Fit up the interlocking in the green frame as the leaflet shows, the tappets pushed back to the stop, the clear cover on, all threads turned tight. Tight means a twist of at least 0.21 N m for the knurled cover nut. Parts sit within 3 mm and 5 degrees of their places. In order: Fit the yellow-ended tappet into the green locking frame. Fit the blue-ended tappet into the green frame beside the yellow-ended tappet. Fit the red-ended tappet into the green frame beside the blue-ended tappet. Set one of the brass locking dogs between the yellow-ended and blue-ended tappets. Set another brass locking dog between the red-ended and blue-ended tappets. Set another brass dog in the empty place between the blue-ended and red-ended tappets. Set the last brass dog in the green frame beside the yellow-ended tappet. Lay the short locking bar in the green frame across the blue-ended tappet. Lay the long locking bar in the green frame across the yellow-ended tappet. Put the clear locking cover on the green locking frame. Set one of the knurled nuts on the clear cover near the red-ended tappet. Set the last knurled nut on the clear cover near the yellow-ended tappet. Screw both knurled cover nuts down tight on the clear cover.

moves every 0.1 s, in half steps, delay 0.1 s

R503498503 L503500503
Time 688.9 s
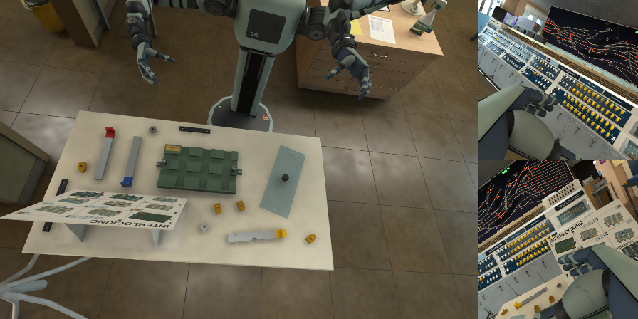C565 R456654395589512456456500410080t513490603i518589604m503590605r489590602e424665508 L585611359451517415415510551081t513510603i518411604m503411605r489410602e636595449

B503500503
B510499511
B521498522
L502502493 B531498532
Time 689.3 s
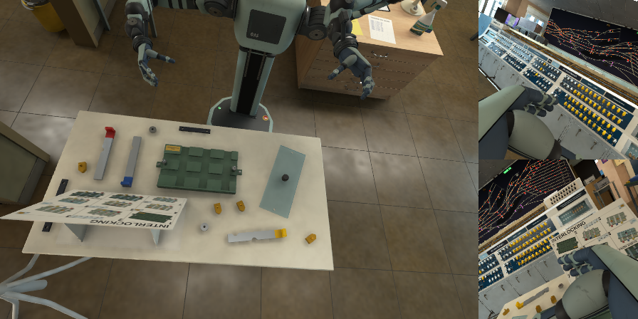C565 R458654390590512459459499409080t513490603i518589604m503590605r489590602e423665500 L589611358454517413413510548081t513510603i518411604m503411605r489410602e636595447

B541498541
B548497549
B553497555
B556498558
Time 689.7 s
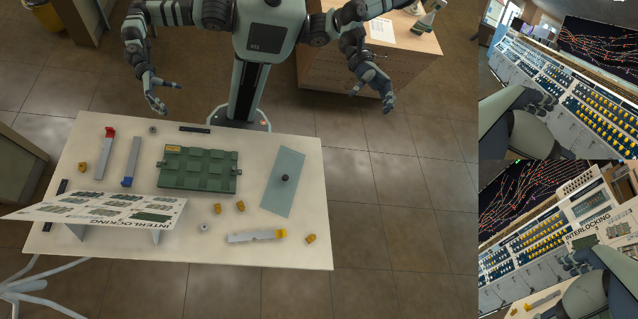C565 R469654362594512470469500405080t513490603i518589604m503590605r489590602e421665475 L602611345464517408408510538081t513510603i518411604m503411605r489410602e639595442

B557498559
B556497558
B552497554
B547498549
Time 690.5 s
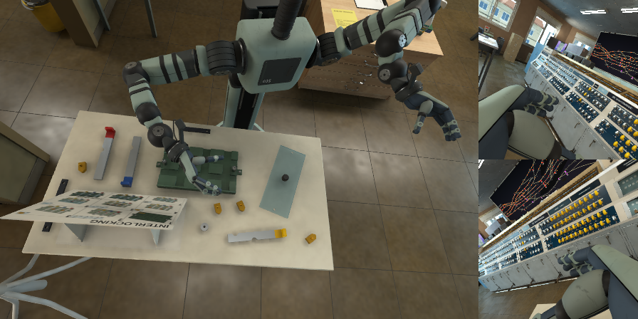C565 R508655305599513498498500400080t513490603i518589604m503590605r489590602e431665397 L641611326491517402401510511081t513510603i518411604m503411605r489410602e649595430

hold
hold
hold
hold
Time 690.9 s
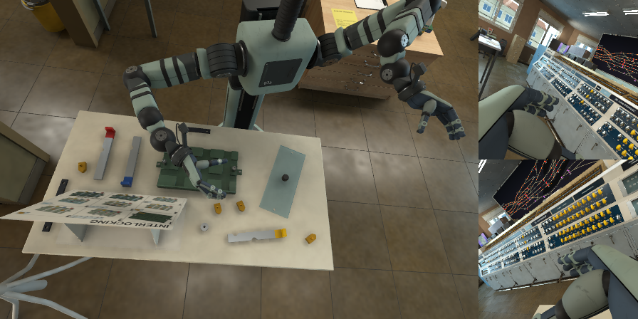C565 R510654304599512499499499400080t513490603i518589604m503590605r489590602e432666392 L642611327493517402401510509081t513510603i518411604m503411605r489410602e650595430

hold
hold
hold
hold
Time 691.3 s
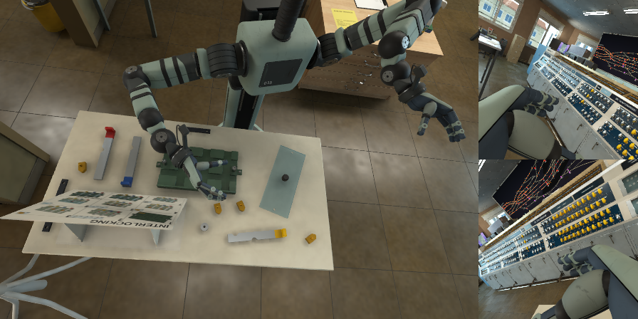C565 R510655303599512499499500400080t513490603i518589604m503590605r489590602e432665391 L642611326493517402401510509081t513510603i518411604m503411605r489410602e650595429

E497501
L502500502 E479508
E451517
E425526
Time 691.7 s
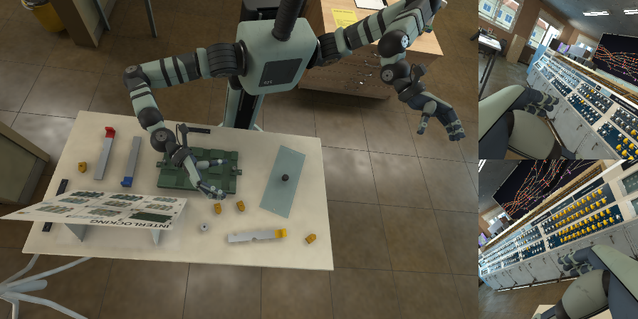C565 R510654303599512499499500400080t513490603i518589604m503590605r489590602e432665392 L642611326493517402401510509081t513510603i518411604m503411605r489410602e650595429

E418529
E435523
hold
hold
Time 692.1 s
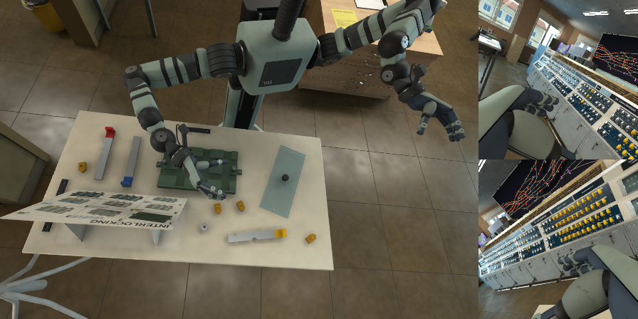C565 R510654303599512499499500400080t513490603i518589604m503590605r489590602e432665392 L642611326493517402401510509081t513510603i518411604m503411605r489410602e650595429

hold
hold
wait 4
Ri501500500r500491501
Rm501500500r500464495
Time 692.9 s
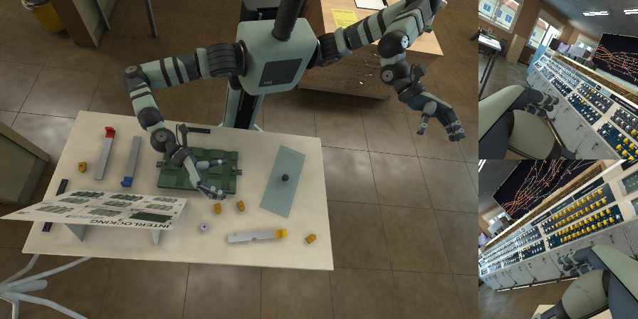C565 R510654303599512499499500400080t513490603i518589604m503590605r489588602e432665392 L642611326493517402401510509081t513510603i518411604m503411605r489410602e650595429

Ri502500500m502500500r502446473
Rr502456456
Rr502479460
hold
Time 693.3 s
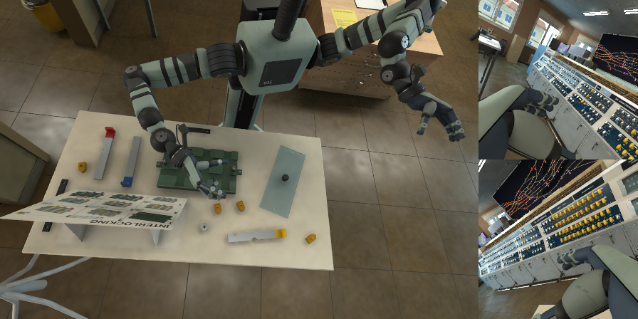C565 R510654303599512499499500400080t513490603i520589604m505590605r491534570e432665392 L642611326493517402401510509081t513510603i518411604m503411605r489410602e650595429

hold
R502500499501500502500i500499501r500500497 L501502502502500499500
R503514487503502512500t500503501i500494501m500496500 L499524496510504493500
R505532472507504525500t500507501i500490501m500493500 L495550489522510483500
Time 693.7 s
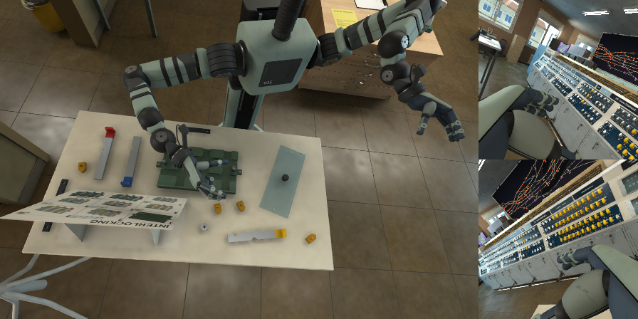C565 R510655303599514499499500400080t513489603i520589604m505590605r491534556e432665391 L642612326492519402401511510081t513510603i518411604m503411605r489410602e649595429

R511554451512506544500t500510501i500489500m500490500 L491582482536518471500
R515568434514506558500t500511500m500489500 L488604479546524464500
R523578427515506567500t500511500i500494499m500489500 L489618484551528461500
R532582429511504570500t500511500i500493500m500489500 L490622493551530459500
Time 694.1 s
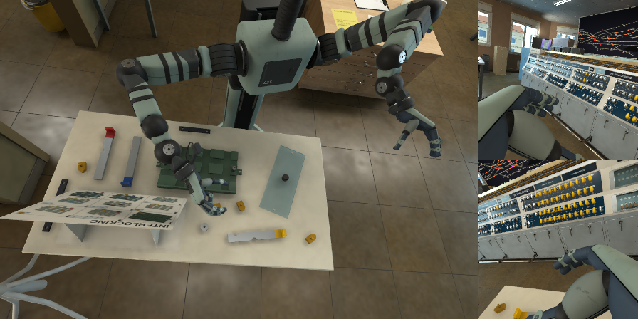C565 R512671289586552498493509401060t513502604i520575605m505576605r491534556e438641377 L639635322486552415410529532081t513510603i518411604m503411605r489410602e653599425

R546582435506500573500t500506500i500495500m500495500 L491622505548534457500e528534482
R558582440504494572500t500505500i500495500m500495500 L494622514548538457500e534538486
R573580450501490568500t500501500i500499500m500499500 L497622526548542457500e534540495
R587578461497486563500t500512499i500494500m500494499r500500499 L500620535546546458500
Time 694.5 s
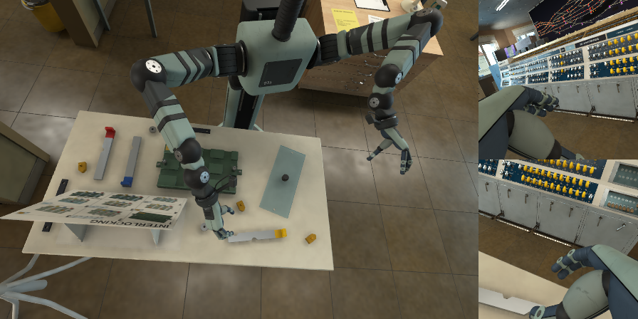C565 R521690276549587503492508401047t513509604i520569605m505569605r491534556e464623356 L637662325489581443433537565081t513510603i518411604m503411605r489410602e659606422

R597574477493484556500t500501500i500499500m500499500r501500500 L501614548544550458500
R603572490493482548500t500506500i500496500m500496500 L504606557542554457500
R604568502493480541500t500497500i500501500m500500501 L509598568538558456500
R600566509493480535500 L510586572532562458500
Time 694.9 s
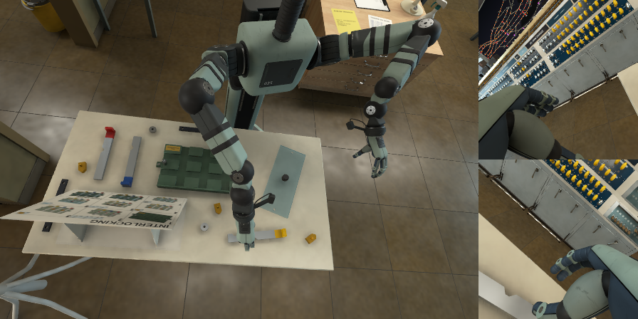C565 R538704272517598503502503400039t513514604i520566605m505566605r492534555e488622346 L639683335499595470469528591081t513510603i518411604m503411605r489410602e664612424

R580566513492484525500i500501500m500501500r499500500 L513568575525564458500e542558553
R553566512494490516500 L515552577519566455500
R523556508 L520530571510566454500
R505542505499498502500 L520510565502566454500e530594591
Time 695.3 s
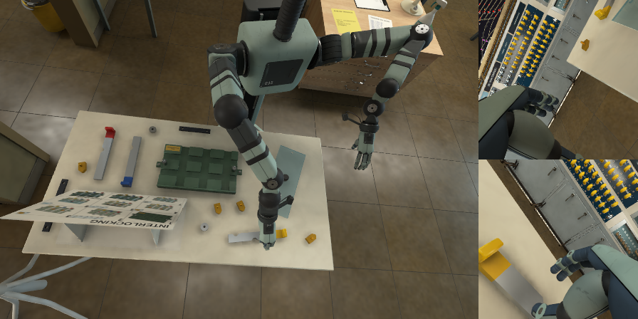C565 R553718273500600500512500401042t513512604i520567605m505567605r491534555e510629342 L643697351519597482520514597081t513510603i518411604m503411605r489410602e673624436

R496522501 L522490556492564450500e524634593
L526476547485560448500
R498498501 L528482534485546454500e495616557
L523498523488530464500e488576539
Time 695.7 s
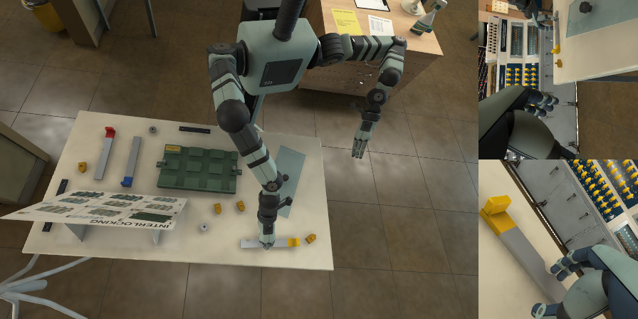C565 R553722273499600500512500401042t513512604i520567605m505567605r491534555e512633341 L649694360539584462563506577081t513510603i518411604m503411605r489410602e678651455

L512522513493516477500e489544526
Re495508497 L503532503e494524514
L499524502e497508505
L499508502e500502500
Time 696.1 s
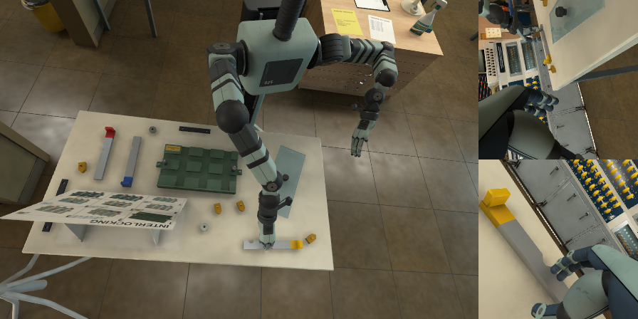C565 R553723273500600500512500401042t513512604i520567605m505567605r491534555e512633341 L652699362545577454572500570081t513510603i518411604m503411605r489410602e675664462

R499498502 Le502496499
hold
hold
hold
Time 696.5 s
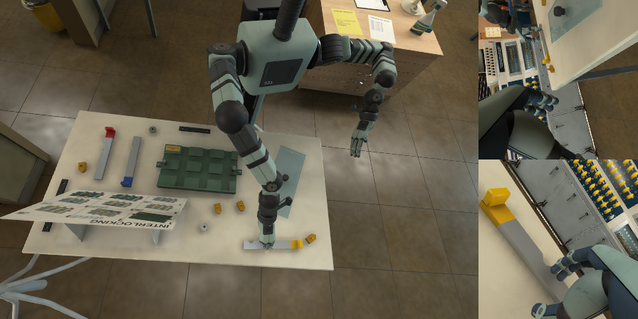C565 R553723273500600500512500401042t513512604i520567605m505567605r491534555e511633340 L652699362545577454571500570081t513510603i518411604m503411605r489410602e675664462

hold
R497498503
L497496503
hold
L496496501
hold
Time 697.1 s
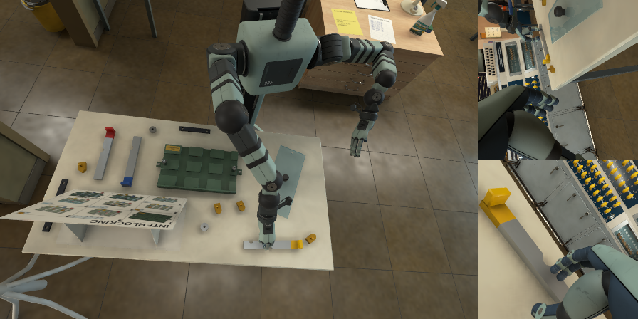C565 R553722274500600500512500401042t513512604i520567605m505567605r491534555e511633340 L652699362545577454571500570081t513510603i518411604m503411605r489410602e675664462

hold
R511488495499502498500
R527480486501506498500
R552486471502510499500
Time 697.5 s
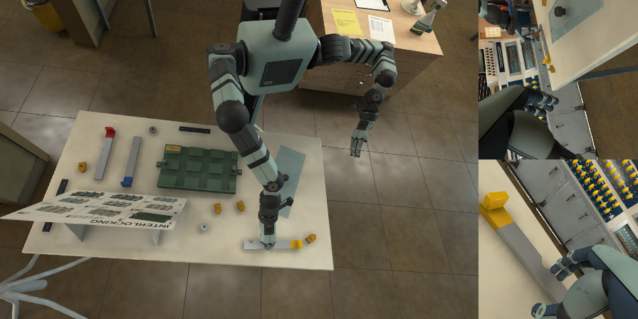C565 R556720272501600500510500401042t513512604i520567605m505567605r491534555e514633341 L651699362545577454571500570081t513510603i518411604m503411605r489410602e675664462

R567498465500512500500
R557510474500508500500
R531516485500504500500
R509512493
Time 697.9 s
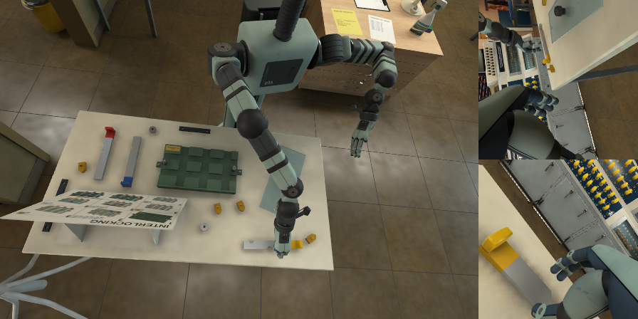C565 R567721266500600501505501400042t513512604i520567605m505567605r491534555e527642342 L652699362545577454571500570081t513510603i518411604m503411605r489410602e675664462

hold
hold
hold
R488510503500502500500
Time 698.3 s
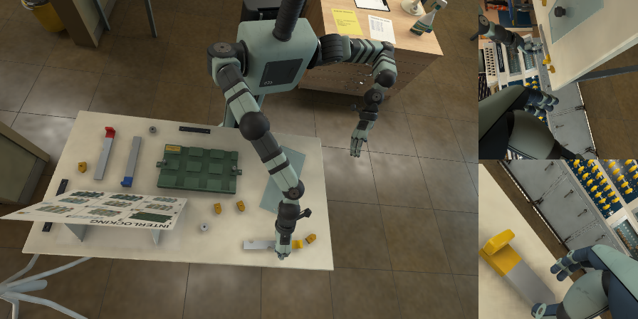C565 R567723265500600500504500400042t513512604i520567605m505567605r491534555e529645343 L651699362545577454571500570081t513510603i518411604m503411605r489410602e675664462

R481520505498504501500
R481526505
R488524503
R494516502 L497498503
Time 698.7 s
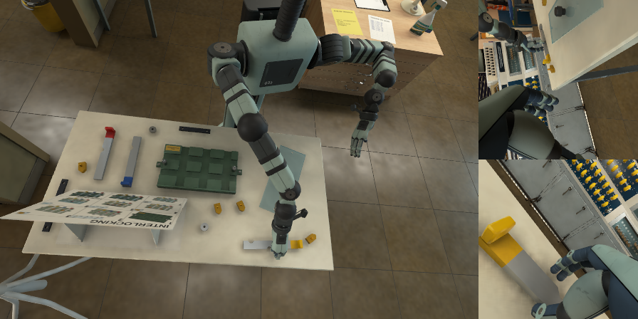C565 R565727266500600500503500400042t513512604i520567605m505567605r491534555e528646342 L652699362545577454571500570081t513510603i518411604m503411605r489410602e675664462

hold
R499498502
Rt500502500i500498500m500498500
Rt500505500i500495500m500495500
hold
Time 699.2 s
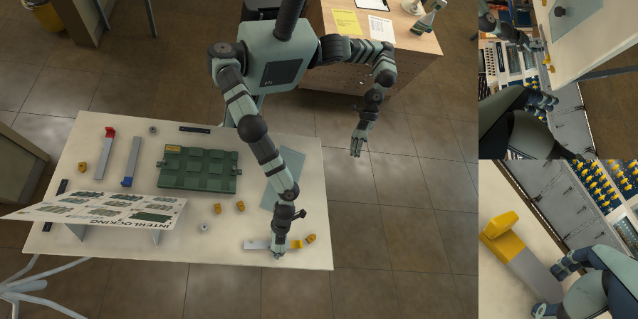C565 R565728266500600500503500400040t513513604i520566605m505566605r491534555e528648342 L652699362545577454571500570081t513510603i518411604m503411605r489410602e675664462

Rt500504500i500495500m500495500
Rt500504500i500495500m500495500
Rt500504500i500495500m500495500
Ri500495500m500495500
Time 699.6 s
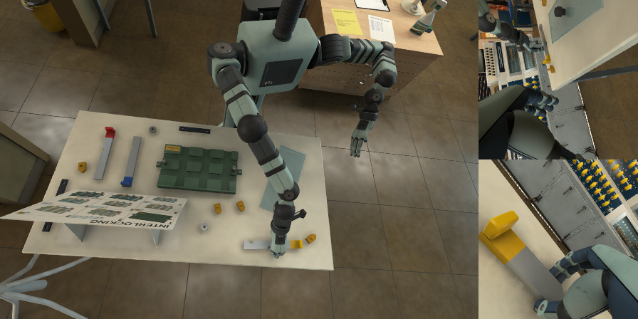C565 R565728266500600500503500400030t513517604i520560605m505560605r491534555e528648342 L652699362545577454571500570081t513510603i518411604m503411605r489410602e675664462

Rt500499500i500499500m500499500
Rt501510498i500495499m500495498r500500499
Rt502520494i499491497m500491496r500500497
Rt502527491i499487496m500488495
Rt502525492
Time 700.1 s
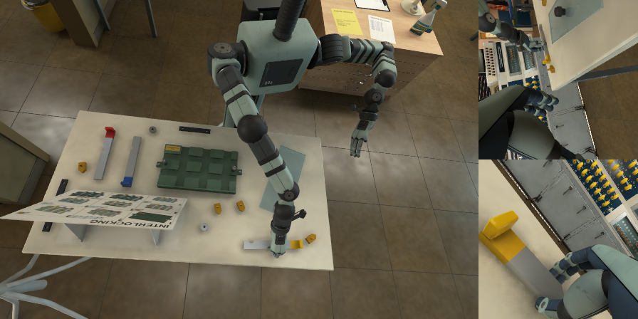C565 R565728266500600500503500400025t513520604i520557605m506558605r491534553e528648342 L652699362545577454571500570081t513510603i518411604m503411605r489410602e675664462

Rt502525491i498486496m499487495r500500498
Rr500500498
Rr500500498
R497494503r500500498
R495476504
R490454509500498500500r500501498
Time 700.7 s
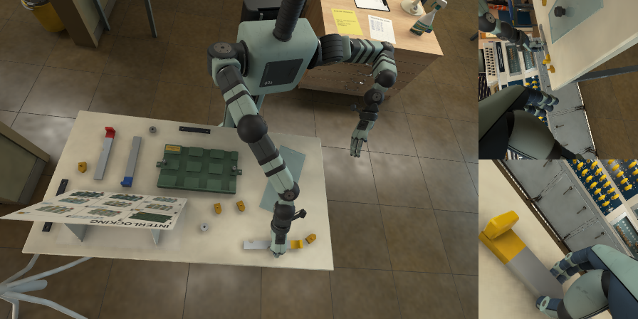C565 R565728266500600500503500400024t513521604i520557605m505558605r491534550e528648342 L652699362545577454571500570081t513510603i518411604m503411605r489410602e675664462

R473440530498492499500e446432492
R456440558498484501500e411418494
R441446577500478500500r500501499e399414503
R431450588500472500500
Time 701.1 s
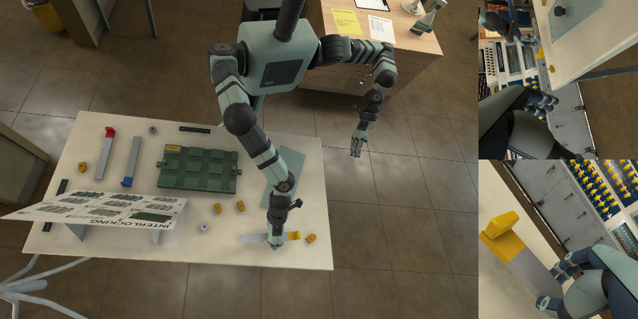C565 R559718274499600499511499401024t513521604i519558605m505558605r491535548e517635341 L652699362545577454571500570081t513510603i518411604m503411605r489410602e675664462

R425460594500468500500
R421466595500464500500r500501499
R416476592501462502500
R411484589499460502500
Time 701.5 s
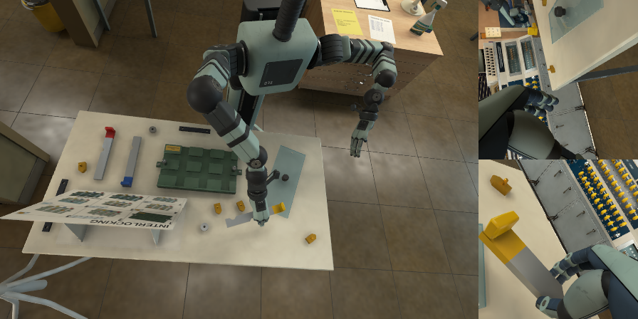C565 R543711293500600499533499406024t513521604i519557605m505558605r491536547e493619346 L652699362545577454571500570081t513510603i518411604m503411605r489410602e675664462

R409490590499456502500
R405494589501454502500e359518569
R404496587500454500500
R402496586500454500500
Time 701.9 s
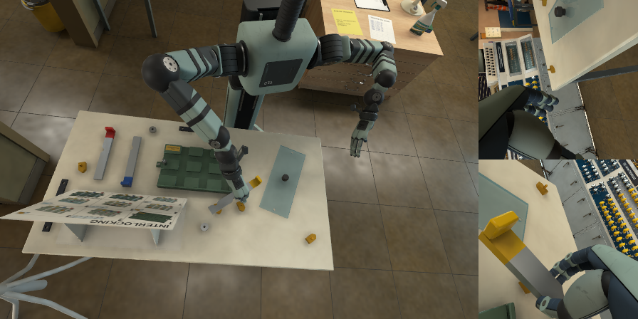C565 R524710312499600499561500421024t513521604i519557605m505558605r491536547e465618358 L651699362545577454571500570081t513510603i518411604m503411605r489410602e675664462

R417496573500460500500
R440496554500468500500
R459498539501474502500e485480542
R462500534501478502500e538404518
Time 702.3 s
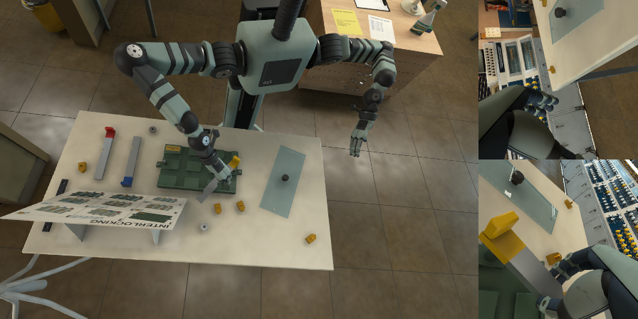C565 R509710326500600497580498440024t513520604i519557605m505557605r491536547e441629378 L651699362545577454571500570081t513510603i518411604m503411605r489410602e675664462

R454498536499478504500e563382509
R435496551499468502500e566400513
R413494568498458501500e560422512
R395500571498452501500e551450498
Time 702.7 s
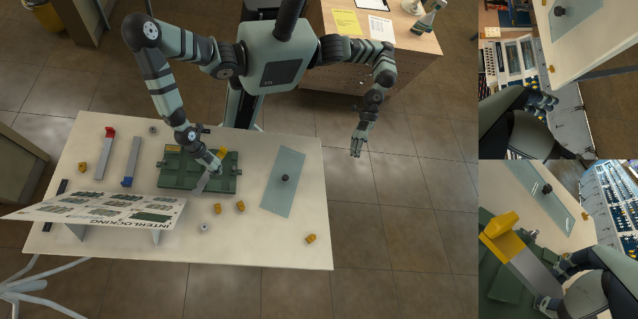C565 R498711335499600497590500457024t513521604i519557605m505557605r491536547e451609381 L652699362545577455571500570081t513510603i518411604m503411605r489410602e675663462

R393508563500452500500e544478471
R400520549500458500500e533506449
R412526533500464500500e521528440
R439528519500476500500e510536445
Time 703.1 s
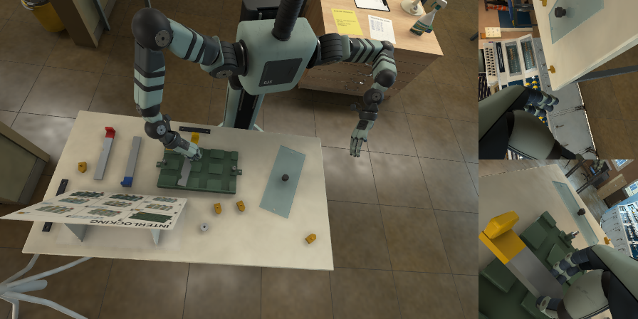C565 R474715347500600496600499491024t513521604i519557605m505557605r491536547e461605374 L651699362545577454571500570081t513510603i518411604m503411605r489410602e675663462

R468526511500488500500e498534465
R488516508
hold
hold
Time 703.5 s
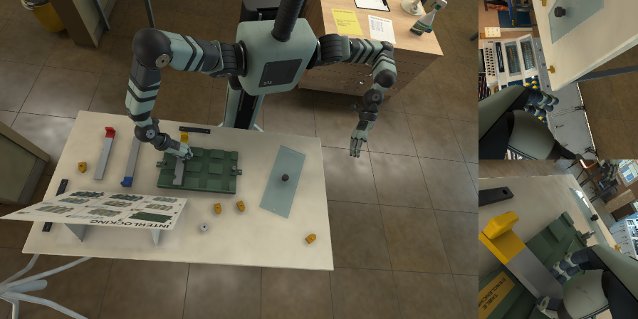C565 R469719349501600496600499496024t513520604i519557605m505557605r491536547e460609369 L651699362545577454571500570081t513510603i518411604m503411605r489410602e675664462

hold
hold
hold
R503494503
hold
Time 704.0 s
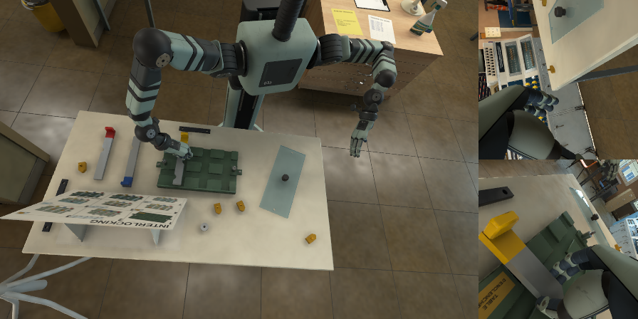C565 R470719348501600496600499496024t513520604i519557605m505557605r491536547e460609369 L651699362545577454571500570081t513510603i518411604m503411605r489410602e675664462

hold
R502496501500498500500
hold
hold
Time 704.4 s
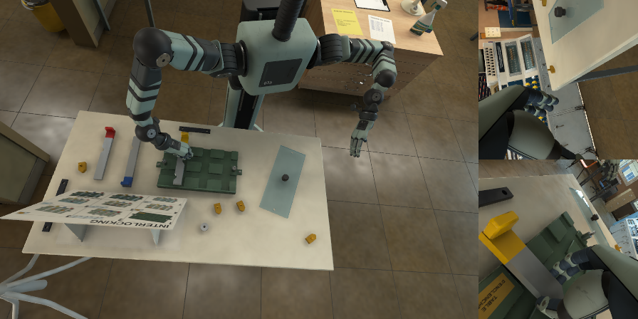C565 R470719349501600496600499496024t513520604i519557605m505557605r491536547e460609369 L651699362545577454571500570081t513510603i518411604m503411605r489410602e675664462

R507500502506502500500
R511504503511502501500
R509502504508502500500
hold
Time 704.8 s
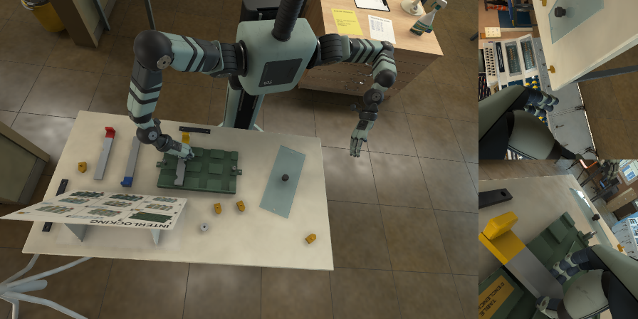C565 R471720349500600500600500496024t513520604i519557605m505557605r491536547e461610368 L651699362545577454571500570081t513510603i518411604m503411605r489410602e675664462

hold
hold
hold
hold
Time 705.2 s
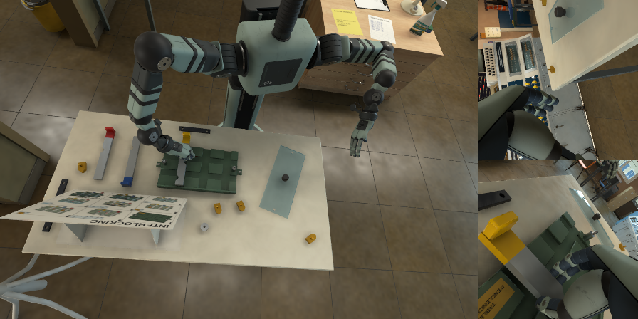C565 R471721349501600502600499495024t513520604i519557605m505557605r491536547e461610367 L651699362545577454571500570081t513510603i518411604m503411605r489410602e675664462

R501498504498500501500
R500500506496500501500
R500502506
R501504504
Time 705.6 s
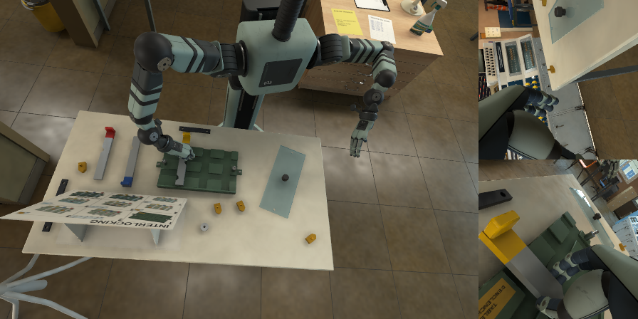C565 R471721349500600501600500495024t513520604i519557605m505557605r491536547e461611367 L651699362545577454571500570081t513510603i518411604m503411605r489410602e675664462

R500506500
R499504498
R500504500
R501506504
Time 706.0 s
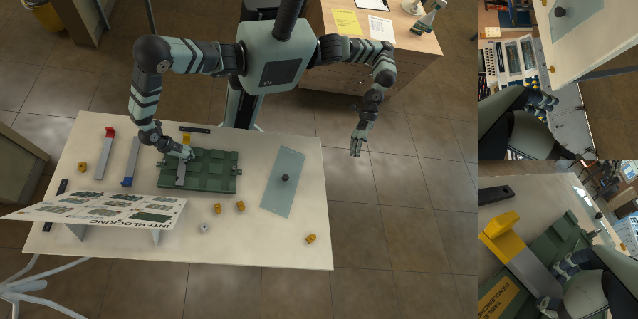C565 R471723349500600500600500495024t513520604i519557605m505557605r491536547e460612367 L651699362545577454571500570081t513510603i518411604m503411605r489410602e675664462

R501506504
R501504502
hold
R501498498
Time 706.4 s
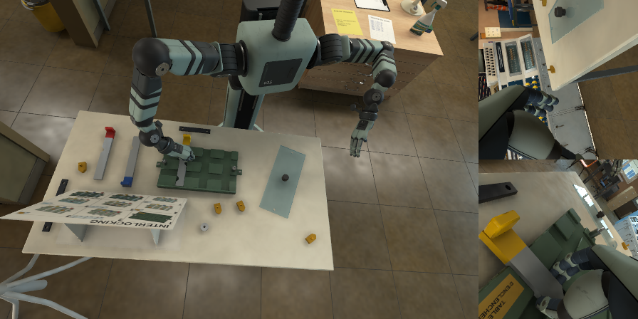C565 R471725349500600500600500495024t513520604i519557605m505557605r491536547e459614366 L651699362545577454571500570081t513510603i518411604m503411605r489410602e675664462

R501500496
hold
hold
R500498494
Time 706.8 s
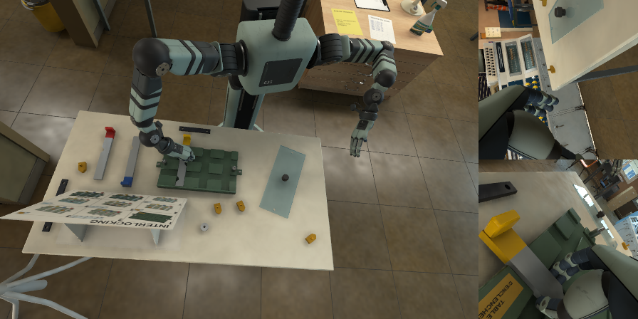C565 R471725349500600500600500495024t513520604i519557605m505557605r491536547e459614366 L651699362545577454571500570081t513510603i518411604m503411605r489410602e675663462

R499498490
R499498488
hold
Rt500525491
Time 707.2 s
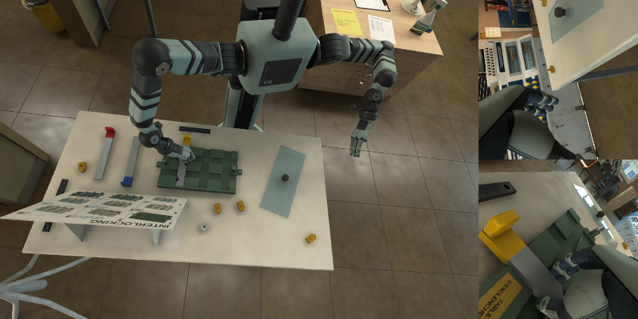C565 R471725349500600501600500496024t514520604i520557605m506557605r491536547e459614365 L651699363545577454571500570081t513510603i518411604m503411605r489410602e675663461

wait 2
R499502490t500516496i499491498m499492498
R499500490t500503500i500498500m500499500
Rt500499500i500501500m500501500
R499496490t500501500i500499500m499500500
R498478492498504501500t499501500i500500499m499500500
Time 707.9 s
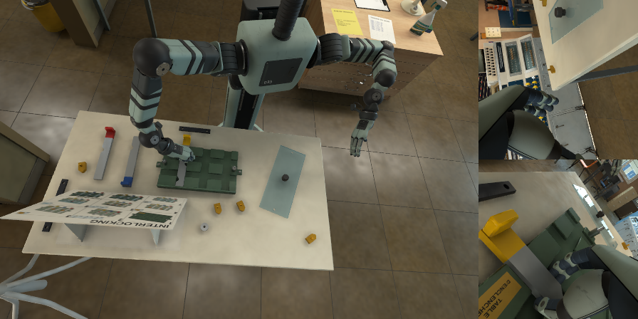C565 R471725348500600501600500496027t514518604i520559606m507558605r491536547e459614365 L651699363545577454571500570081t513510603i518411604m503411605r489410602e675663462

R493460498498510501500t499500500m499501500
R479460514498532501500t500497499i499503499m499503499
R463474537500556500500t500494499i500507500m500507499r500499503e489476534
R455486540499572498500t500493500i500508501m500507500r500499504e495492512
